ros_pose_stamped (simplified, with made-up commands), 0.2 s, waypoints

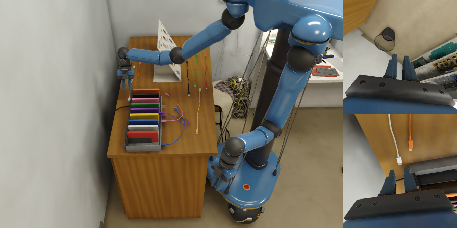R 570 -541 835, 13 23 -97, -87 49 0, 24. L 516 305 847, 30 3 -95, -12 99 0, 18. Base. Camera 1018 812 1915, -36 -64 -68, -87 50 -1
right_pose: {position: {x: 0.5698, y: -0.5409, z: 0.8352}, orientation: {x: -0.501, y: 0.856, z: 0.067, w: 0.113}}
right_gripper: {position: 0.0238}
left_pose: {position: {x: 0.5163, y: 0.3050, z: 0.8466}, orientation: {x: -0.058, y: 0.987, z: 0.007, w: 0.151}}
left_gripper: {position: 0.0178}
base: {forward: 0.0000, left: 0.0000, turn_left: 0.000}

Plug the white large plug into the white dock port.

right_pose: {position: {x: 0.5699, y: -0.5404, z: 0.8284}, orientation: {x: -0.500, y: 0.856, z: 0.067, w: 0.113}}
left_pose: {position: {x: 0.5163, y: 0.3051, z: 0.8466}, orientation: {x: -0.058, y: 0.987, z: 0.007, w: 0.151}}
base: {forward: -0.0002, left: -0.0001, turn_left: 0.000}
